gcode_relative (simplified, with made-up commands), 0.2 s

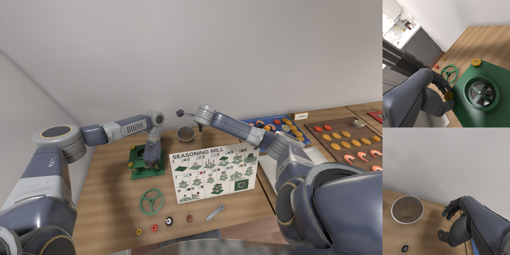R 524 -139 222, 0 0 -100, 93 -37 0, 32, tips 15 23 124, 24 70 125, 6 70 126, -10 40 66, -21 39 60. L 410 135 136, 0 1 -100, 95 -32 0, 19, tips 16 -29 125, 24 -63 125, 6 -63 125, -10 -43 56, -22 -42 51. Base. Camera 110 -12 762, 61 -10 -79, -17 -99 0

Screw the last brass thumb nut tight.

T1 G91 G1 X0.0 Y0.0 Z0.0 A0.0 B0.0 C0.0 S31.5
T2 G91 G1 X-0.2 Y-0.6 Z0.4 A-0.1 B-0.4 C2.7 S22.3
T2 M100 (thumb) 0.4 5.3 0.6
T2 M100 (index) 0.2 -3.5 0.5
T2 M100 (middle) -0.2 -3.4 0.5
